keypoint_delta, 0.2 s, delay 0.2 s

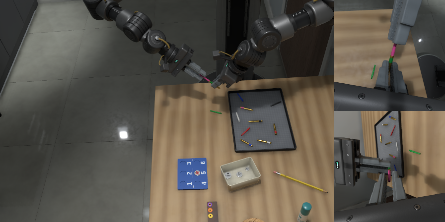R 28 958 989, 76 57 -30, -63 77 -13, 12. L 79 985 969, -53 82 21, 37 0 93, 6. Camera 1106, -8 75 65, 99 10 0

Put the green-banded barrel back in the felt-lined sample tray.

R500500500492509498508490502 L500500500498500495502500505
